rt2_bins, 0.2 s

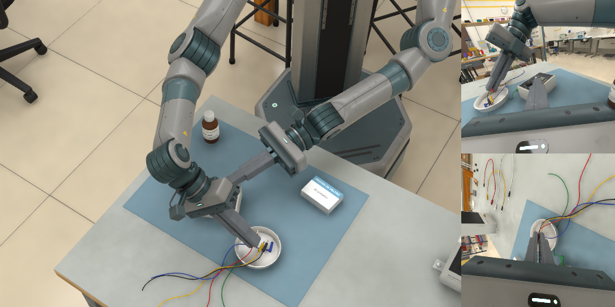R 805 -464 50, 41 55 -73, -35 -64 -68, 4. L 655 -480 58, 35 -92 -16, -93 -35 -1, 0. Camera 1449 -576 1254, -59 7 -81, 19 98 -5

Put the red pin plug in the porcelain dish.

0 128 129 129 128 128 128 254 128 128 128 128 128 128 255
